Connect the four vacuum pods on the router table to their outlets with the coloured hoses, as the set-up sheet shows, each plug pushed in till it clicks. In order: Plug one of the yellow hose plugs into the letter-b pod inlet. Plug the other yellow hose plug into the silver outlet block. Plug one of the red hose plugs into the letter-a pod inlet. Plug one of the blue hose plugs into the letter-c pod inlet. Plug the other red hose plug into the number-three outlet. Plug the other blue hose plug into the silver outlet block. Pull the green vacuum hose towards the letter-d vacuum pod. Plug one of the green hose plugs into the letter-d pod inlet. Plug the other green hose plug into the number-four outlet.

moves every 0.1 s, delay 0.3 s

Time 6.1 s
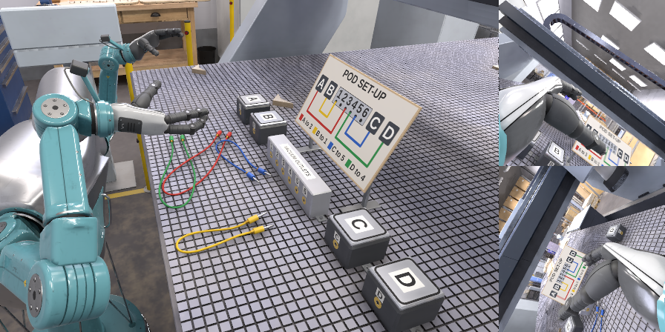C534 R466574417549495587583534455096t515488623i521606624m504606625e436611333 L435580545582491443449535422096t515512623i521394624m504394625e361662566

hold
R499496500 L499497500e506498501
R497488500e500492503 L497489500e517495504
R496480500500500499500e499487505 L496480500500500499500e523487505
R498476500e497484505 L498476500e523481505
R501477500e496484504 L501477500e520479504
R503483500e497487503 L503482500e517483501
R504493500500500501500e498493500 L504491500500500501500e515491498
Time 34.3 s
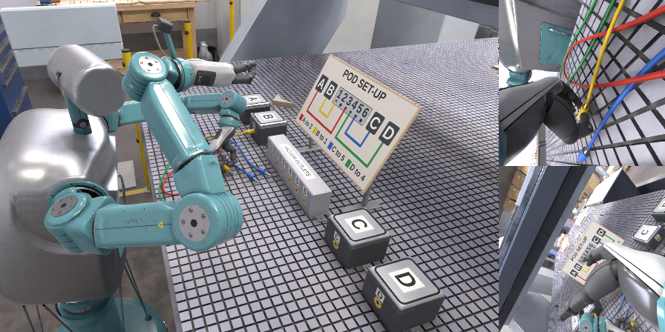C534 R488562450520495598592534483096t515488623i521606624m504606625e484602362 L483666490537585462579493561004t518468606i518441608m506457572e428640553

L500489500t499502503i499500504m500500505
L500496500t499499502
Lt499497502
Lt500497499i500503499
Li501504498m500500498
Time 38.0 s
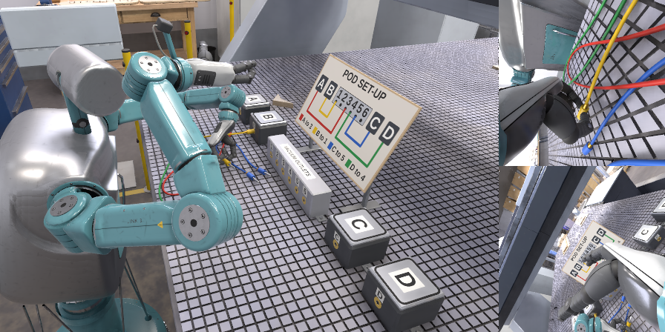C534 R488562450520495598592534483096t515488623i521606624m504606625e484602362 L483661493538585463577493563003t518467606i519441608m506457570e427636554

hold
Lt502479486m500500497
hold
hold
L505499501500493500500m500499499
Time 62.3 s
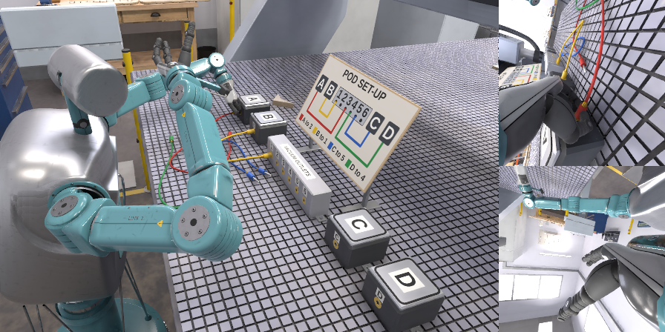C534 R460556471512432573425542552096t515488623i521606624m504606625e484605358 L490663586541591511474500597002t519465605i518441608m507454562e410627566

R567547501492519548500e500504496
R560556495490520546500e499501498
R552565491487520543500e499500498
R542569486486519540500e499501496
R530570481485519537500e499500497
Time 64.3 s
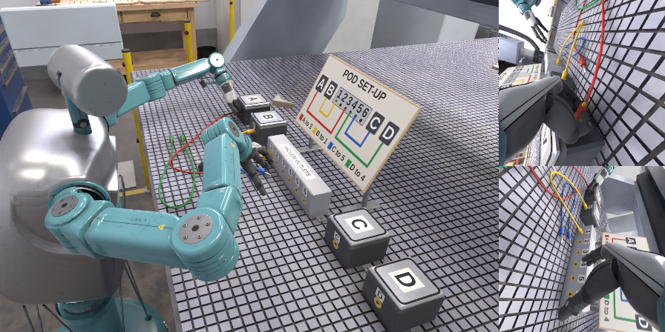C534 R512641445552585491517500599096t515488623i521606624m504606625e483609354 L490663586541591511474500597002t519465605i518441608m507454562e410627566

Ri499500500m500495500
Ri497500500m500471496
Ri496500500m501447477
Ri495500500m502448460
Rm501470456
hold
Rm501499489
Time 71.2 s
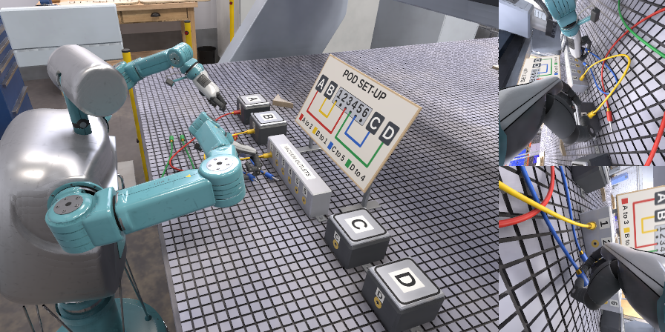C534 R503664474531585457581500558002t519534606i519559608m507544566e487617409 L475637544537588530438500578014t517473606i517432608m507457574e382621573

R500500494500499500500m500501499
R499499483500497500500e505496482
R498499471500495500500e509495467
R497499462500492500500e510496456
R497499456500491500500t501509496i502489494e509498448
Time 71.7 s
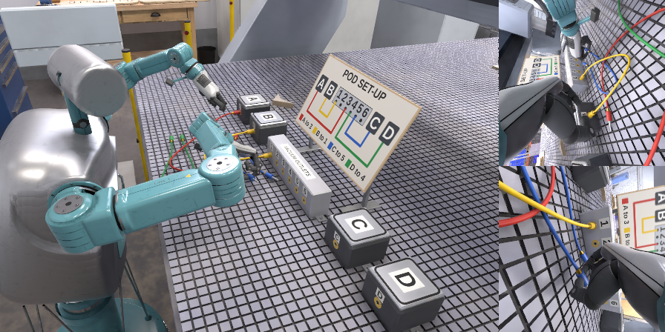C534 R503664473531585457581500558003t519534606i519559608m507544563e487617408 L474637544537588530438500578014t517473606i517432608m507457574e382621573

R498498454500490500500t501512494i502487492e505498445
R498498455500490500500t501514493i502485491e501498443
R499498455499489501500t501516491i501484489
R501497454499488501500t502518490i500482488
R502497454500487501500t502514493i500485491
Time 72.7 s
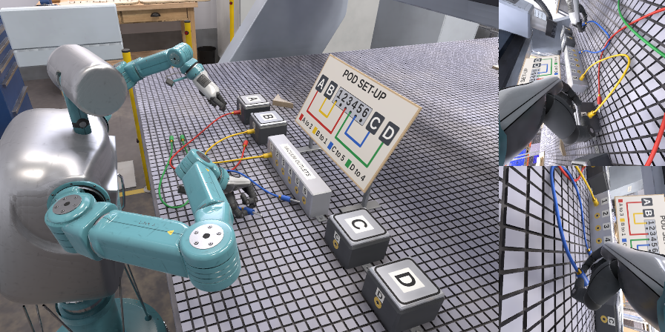C534 R502662430544586472554500584003t518534606i519558608m507545562e484617352 L475637544538588530438500578014t517473606i517432608m507457574e382621573

R512496456500482501500t500509496i502489494
R514496457500482501500t501512494i503488492
R516496457500482501500t501514493i503486491
R518497457500482501500t501516492i502484489
R520497459500482501500t502518490i500482487
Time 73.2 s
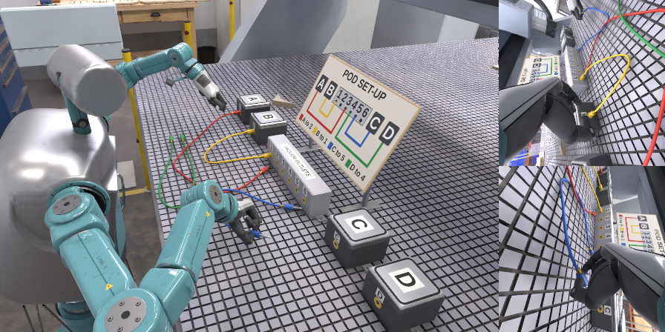C534 R507660408549586487525500597003t519534606i518558608m507546563e458622322 L474637544538588530438500578014t517473606i517432608m507457574e382621573

R521498460500483501500t503519489i503480486
R522498461499484501500
R524498462499485501500i504481487
R525499463499485501500t501517491i504483489
R523499467499487501500t500515492i503484490
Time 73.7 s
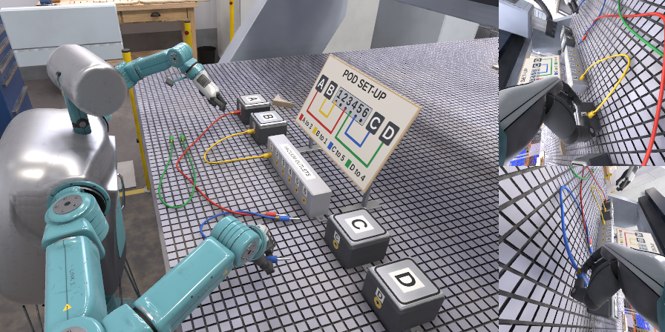C534 R516658386549587503494499600003t519534606i519558607m507546563e444625314 L474637544538588530438500578014t517473606i517432608m507457574e382621573

R518499475499490500500t500513494i503486492
R511499484500494500500t500515492i503484490
R505500493t500512494i502487492m500500499
Rt500508497i502491495
R500500500499500500500i500490494
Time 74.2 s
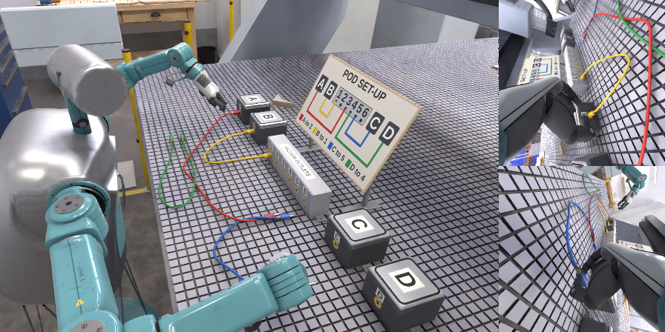C534 R527658369546588515470499596003t520534606i519558608m507546563e450624316 L475637544537588530438500578014t517473606i517432608m507457574e382621573

Rt501509496i499489493
Ri501490494
Rt500508496m500500501
R501500499
R505500493
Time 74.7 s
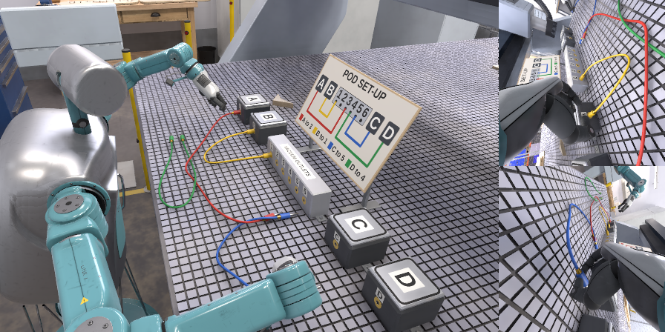C534 R528658367545588516468500595004t519533606i519558608m507546562e451624317 L474637544537588530438500578014t517473606i517432608m507457574e382621573

R509501486500501500500t500509495i501489493
R513501478
R516501473499502500500t500509496
R517501472499502500500t500508497i500490494
R517501472500502500500
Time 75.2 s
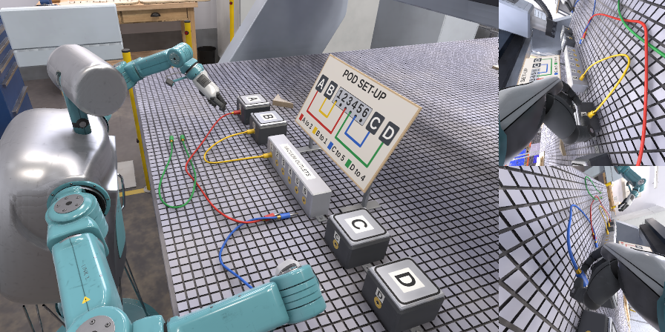C534 R530658364545588515469500595004t519533606i520558608m507546563e452624318 L474637544537588530438500578014t517473606i517432608m507457574e382621573

R517501472500502500500
R518502471499502500500
R518502472499502500500t500510495i502490494
R517501473499503499500t500511495i502489493
R514501477t500513494i503487492
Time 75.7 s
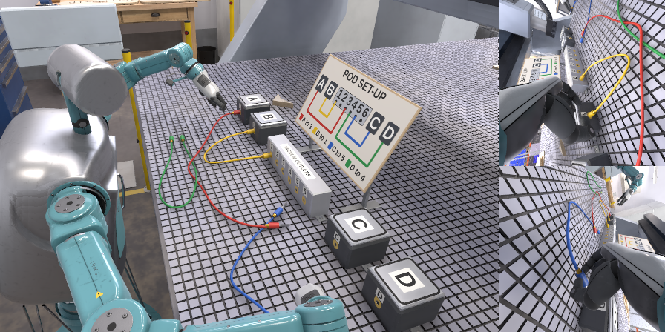C534 R539658350546588514472499596004t519533606i518558608m507546563e458624321 L474637544537588530438500578014t517473606i517432608m507457574e382621573

R510501483t500514493i503486491
R505500491500501500500t500512494i503488492
Rt500509496i502490494
Rt500508496
hold
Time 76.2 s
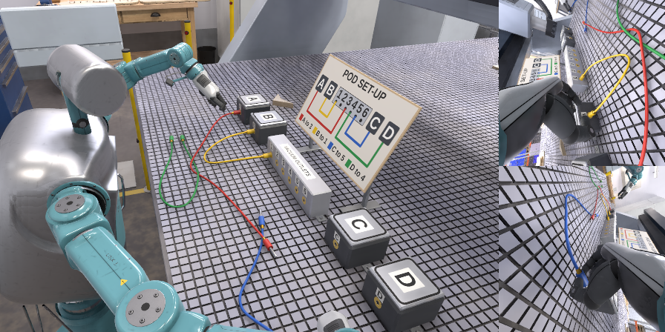C534 R546659337547588512475500597003t519533606i518558608m507546563e468623329 L474637544537588530438500578014t517473606i517432608m507457574e382621573

hold
hold
hold
hold
hold
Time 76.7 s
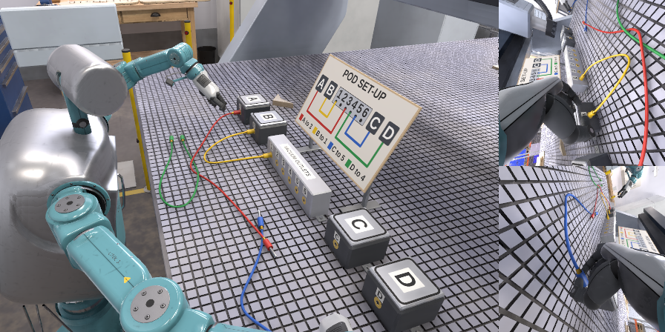C534 R547659336547588512476500597004t519533606i518558608m507546563e468623329 L475637544537588530438500578014t517473606i517432608m507457574e382621573

hold
hold
hold
hold
hold
hold
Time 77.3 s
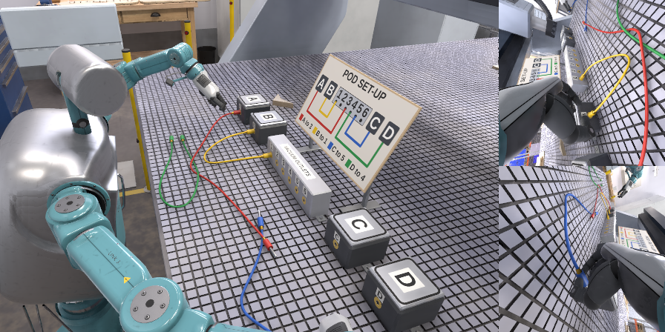C534 R547659336547588512476500597004t519533606i518558608m507546563e468623329 L474637544537588530438500578014t517473606i517432608m507457574e382621573

R498497513500498501500
R496494527499497502500
R492492540499496503500e491496492
R489493548499495503500t499509496i502489494
R487495552500495503500t500512494i503487492
R487498553500495503500t500514493i503486490
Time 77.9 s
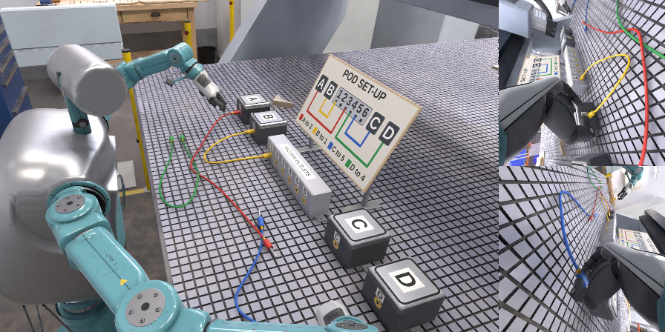C534 R546657343545589512473501596004t519533606i518558608m507546563e467623328 L475637544537588530438500578014t517473606i517432608m507457574e382621573

R488499553500494503500t501516492i504484489
R488501554500494503500t501518491i504482488
R490503554499494503500t501520489i504481486e510497510
R492506553499494503500e514496514
R498509552500495503500t501518490i504482487e520498520
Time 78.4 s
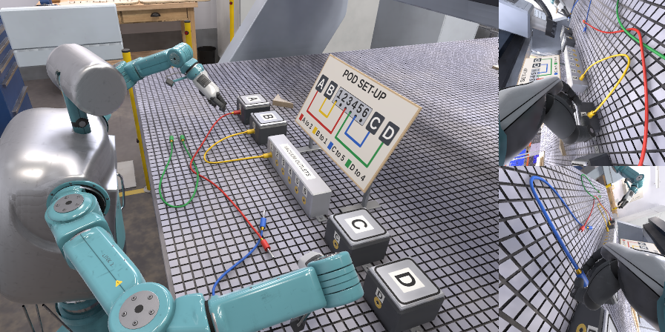C534 R539656371539591514464500593003t519534606i518558607m507546563e465622327 L474637544537588530438500578014t517473606i517432608m507457574e382620573

R504514549500495503500t501515492i503483489
R509514536499496502500t501511495i503487492m500500499
R511512520499497501500t501507497i502490494
R507507507
R503502502
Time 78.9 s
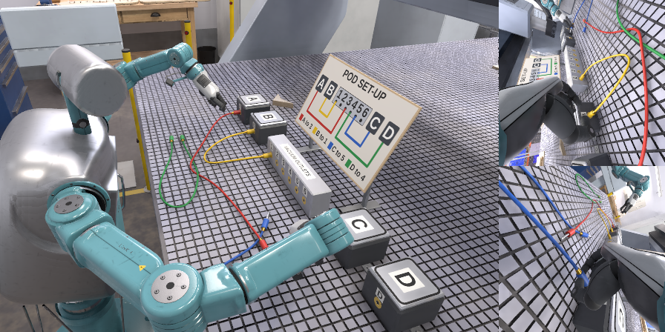C534 R538661398532593516455500589003t518534606i519558608m507546563e474622335 L475637544537588530438500578014t517473606i517432608m507457574e382621573

hold
hold
hold
hold
hold
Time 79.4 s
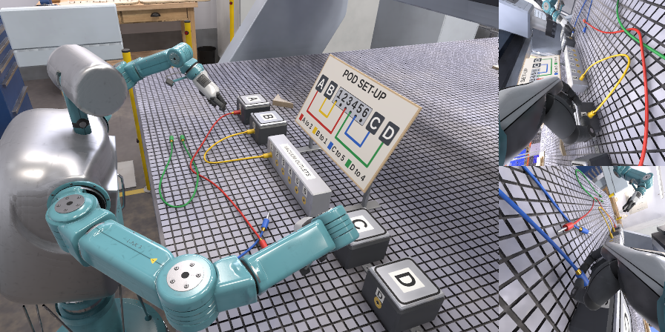C534 R541663401532593516454500589004t518533606i520558608m507546562e478622341 L474637544537588530438500578014t517473606i517432608m507457574e382621573

R502500500501508500500
R505499500501515500500
R506499501501512500500
R506499502
R506500503
R506500502
R505500502
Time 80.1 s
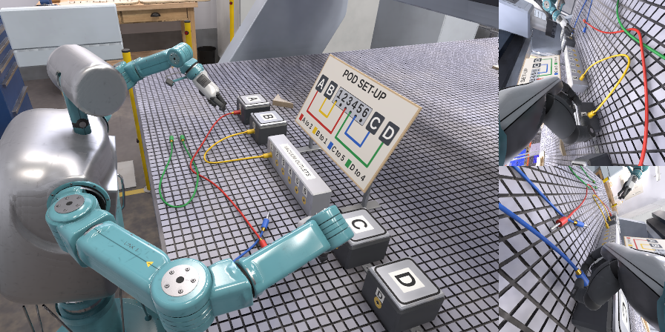C534 R543663401534593512467499594004t518533606i520558608m507546562e476622339 L474637544537588530438500578014t517473606i517432608m507457574e382621573

R504500502
R504500501
R503500501
hold
hold
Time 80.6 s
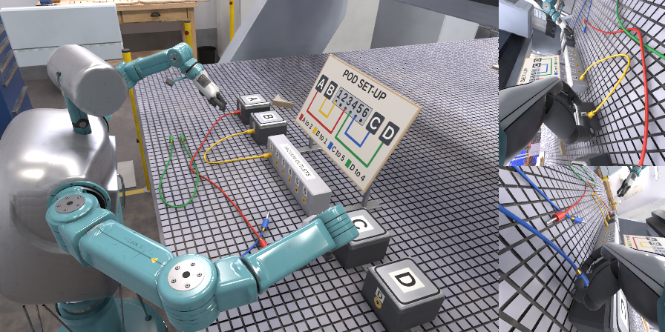C534 R545663402534593513467499594004t518533606i520558608m507546562e478623341 L474637544537588530438500578014t517473606i517432608m507457574e382621573

hold
R502500500501500497500
R503500501502500494500
R504499501
R505499502t502509496i501489494m500499501
R506500502500501499500t502512494i501487492
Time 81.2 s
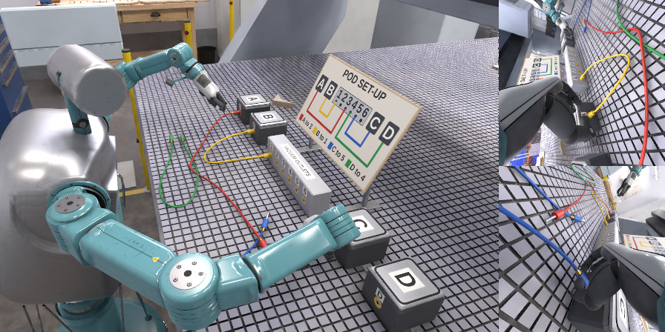C534 R546663402535593513467499594004t518533606i520558608m507546562e478623342 L474637544537588530438500578014t517473606i517432608m507457574e382621573

R506500502t501514493i501485490
R505500502t501516492i501484489
R505499501500500500500t502518490i503482487
R506499501t503520489i504481486
R507499501
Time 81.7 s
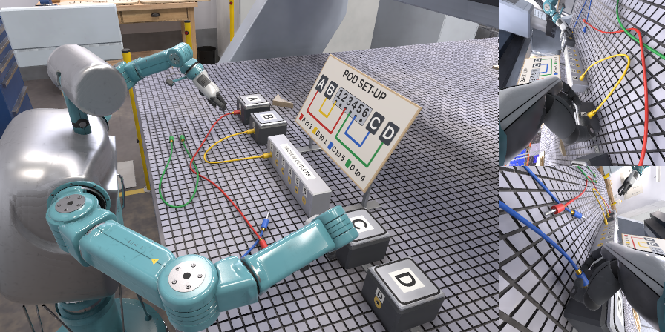C534 R548663403539591514467500595003t519533606i519558608m507545563e478623342 L474637544537588530438500578014t517473606i517432608m507457574e382621573

R507499501
R508499501e503496505
R508499501
R509498502
R509498502
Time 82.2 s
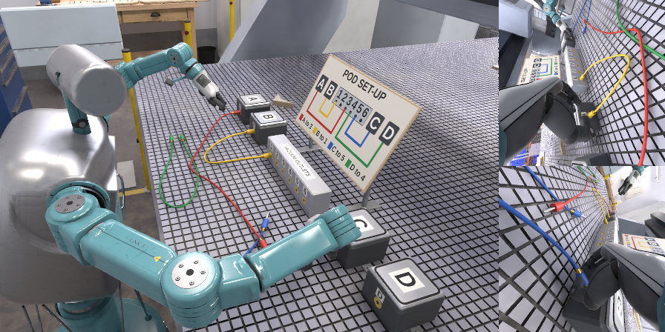C534 R549663404539591514467500594003t520534606i519558607m507545563e480623343 L474637544538588530438500578014t517473606i517432608m507457574e382621573

R509498502
R509498502
R509498502t500519491
R509498502
R509498502t500519489i504481487
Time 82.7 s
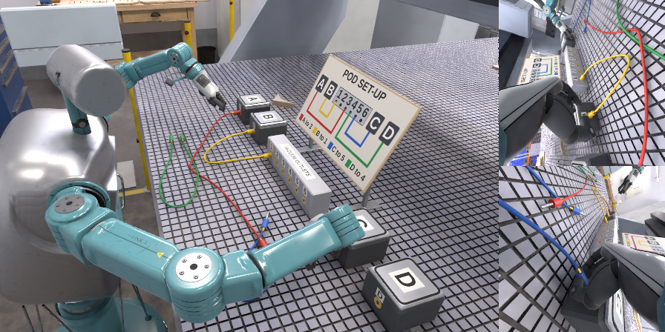C534 R551663404539591514467500594002t520534605i519558607m507545563e481623345 L474637544538588530438500578014t517473606i517432608m507457574e382621573

R509498502
R509498502
hold
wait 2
R505498501
R502498500
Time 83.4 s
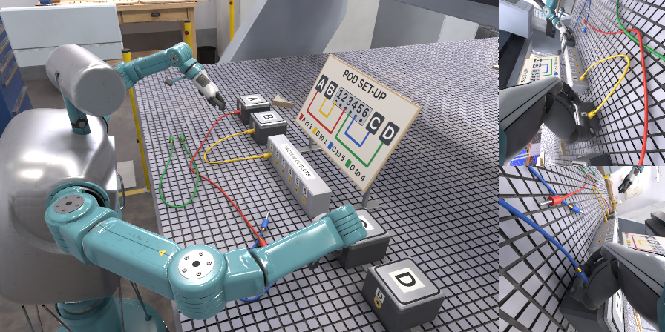C534 R552663404539591514466500594002t521534605i519558608m507545563e482623347 L474637544538588530438500578014t517473606i517432608m507457574e382621573

R499498499
R496498498
hold
hold
hold
hold
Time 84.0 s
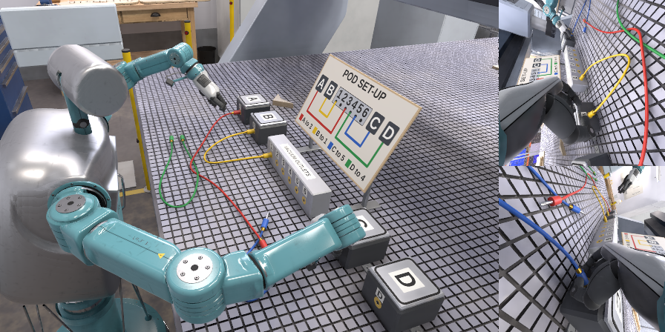C534 R552663404540591514467500594002t519535605i518559608m507545563e481623345 L475637544537588530438500578014t517473606i517432608m507457574e382621573

hold
Rt501510495i502489494
Rt501500500i500499500
R498497500t500499500i500501500
Rt500498500i500501499
R499498500t500498500i500501499
R499497499t500497500i500502499
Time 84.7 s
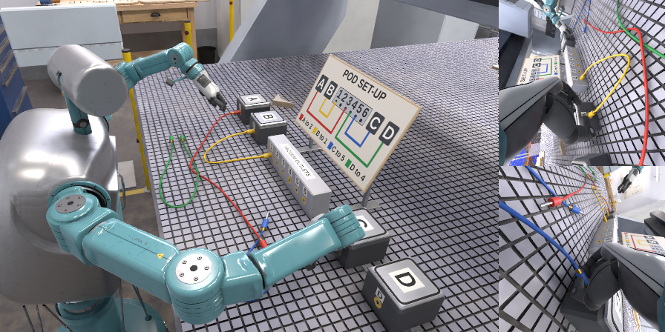C534 R551663404539591514467499595003t519534606i518559609m507545563e480623345 L475637544537588530438500578014t517473606i517432608m507457574e382621573

R498493499t499492500i499508499m500499504
R497488499t498494501i499507500m500498507
R494480498t499498500i500504500m500499508
R491473497500501500500m500500506
R488474497500510499500m500501504e487487483
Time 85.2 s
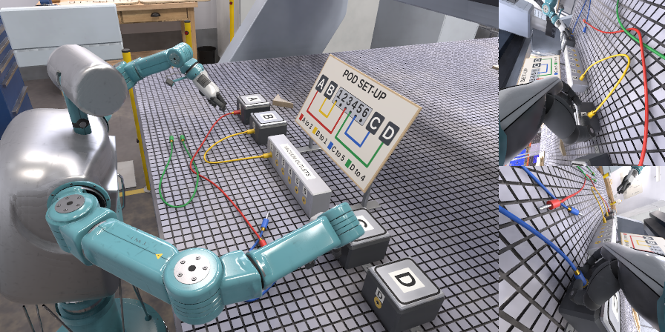C534 R551661404539591514468500595010t519529606i518564608m507544564e480622344 L474637544537588530438500578014t517473606i517432608m507457574e382621573

R485480499500519499500
R479486501500525499500m500500502
R475490503500527498500
R473494505501528498500
R472497506501528498500
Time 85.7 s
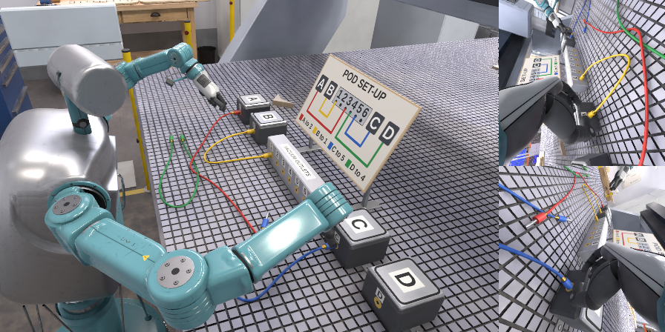C534 R546650403542590508481500598014t518527606i518568608m507544573e475617338 L474637544537588530438500578014t517473606i517432608m507457574e382621573

R472501507500528498500
R472503507500528498500
R473506507500529499500e505492505
R474507507499529499500e510489512
R475509507499529499500e515488518
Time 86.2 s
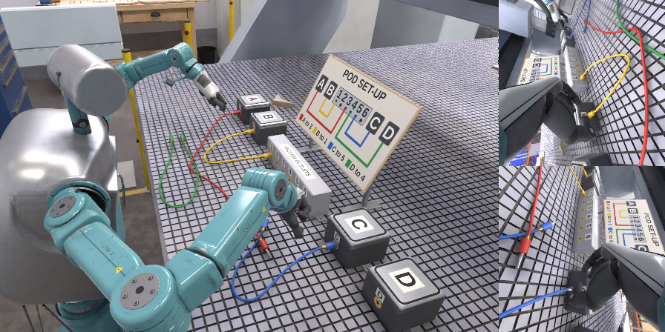C534 R532647404544588486530500595014t518527606i518568608m507543574e467615329 L474637544537588530438500578014t517473606i517432608m507457574e382621573

R475512507499528498500
R478516507498528499500
R481518506498528499500
R487517504499523499500
R493514502499517499500
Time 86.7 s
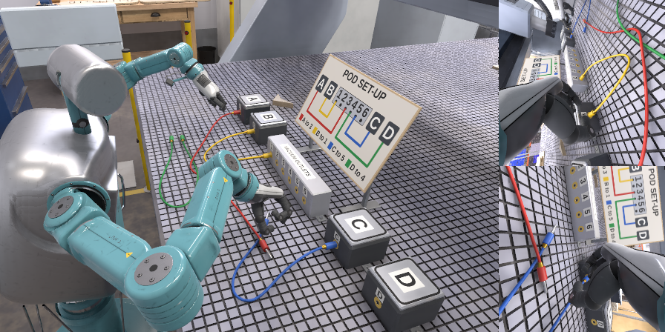C534 R518651407534587464573500568014t518527606i518568608m507543574e472610336 L474637544537588530438500578014t517473606i517432608m507457574e382621573

R498508500499509500500
hold
hold
R500500500500500500500
hold
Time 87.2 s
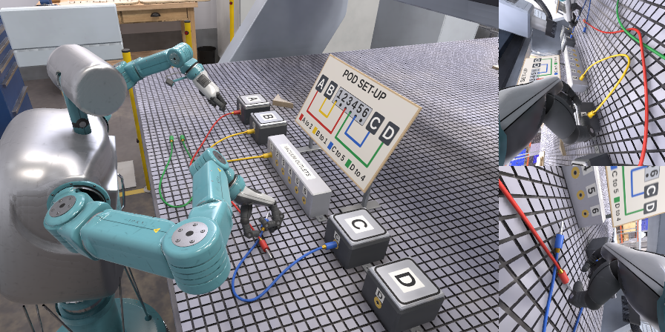C534 R511659408520585452592500538014t518527606i518568608m507543574e481609349 L474637544537588530438500578014t517473606i517432608m507457574e382621573

hold
R501506500499500502500
R502512500498500505500e502501504
R502516500498500505500e502501503
R502515501498500504500e503504503
R501514500499500503500e503507503
R501513500e502507501
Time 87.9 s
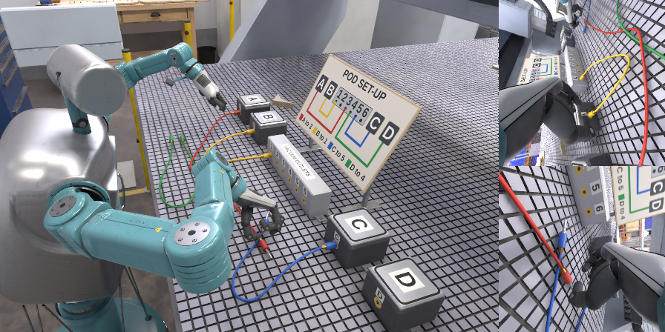C534 R512661408517585450593503538014t518527606i518568608m507543574e481610350 L474637544537588530438500578014t517473606i517432608m507457574e382621573

R500510500e501505501
R499506500e500501499
R499505500
hold
hold
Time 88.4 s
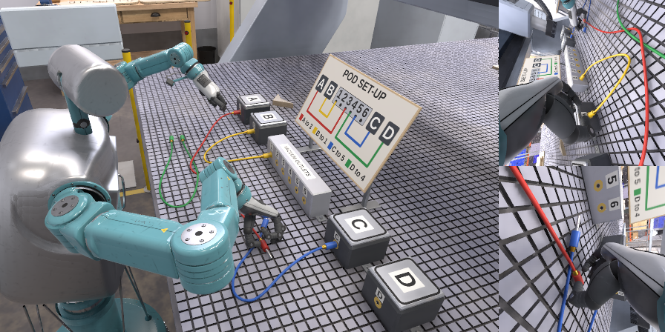C534 R512668408513585449592508538014t518527606i518568608m507543574e483612351 L475637544538588530438500578014t517473606i517432608m507457574e382621573

hold
Rt500504500i500495500
hold
Rt500504500i501495500
Ri501495500
Rt500502500i501495500
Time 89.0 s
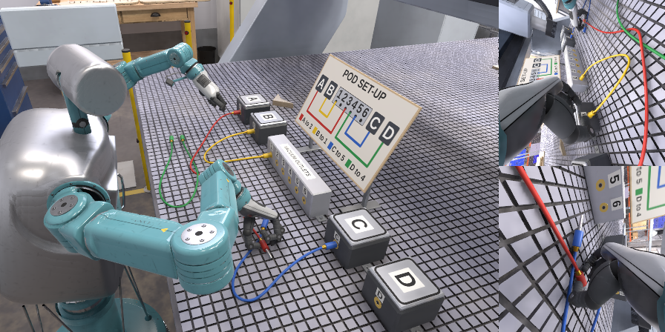C534 R512669408514585449592508538012t518527606i518567608m507543574e483612351 L474637544537588530438500578014t517473606i517432608m507457574e382620573

Rt500502500i500495500
R499500499t500501499i500497498
R499499499t501510495i502490494m500500497
R500494500t502517490i504484489
R500488500t502518490i504483489m500500497
